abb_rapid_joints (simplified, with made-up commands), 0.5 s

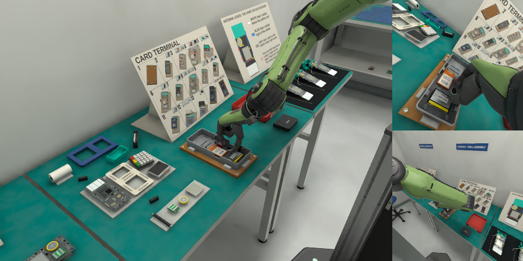R joints -40 46 112 -75 109, 221 -452 858, 0 2 -100, 19 -98 -2, 17, tips 15 23 125, 15 67 126, 7 44 74, -10 40 66. Torso joints 844. Base. Camera 797 67 1443, -53 -63 -57, -76 65 0
MoveAbsJ [-40.0,46.3,112.5,-75.0,108.9], v10, fine, tool0;
g_MoveTo 17.0;
Set_thumb [15.1,23.5,124.7];
Set_index [15.0,67.1,125.8];
Set_middle [6.6,43.8,73.9];
Set_ring [-9.8,40.4,65.9];
Set_torso [844.1];
Set_base [0.0,0.0,0.0];

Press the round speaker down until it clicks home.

MoveAbsJ [-38.9,45.2,110.7,-74.1,107.4], v20, fine, tool0;
g_MoveTo 1.7;
Set_thumb [15.4,32.5,124.4];
Set_index [16.8,53.3,126.0];
Set_middle [6.6,43.9,73.7];
Set_ring [-9.8,40.2,65.6];
Set_base [0.1,0.0,0.0];
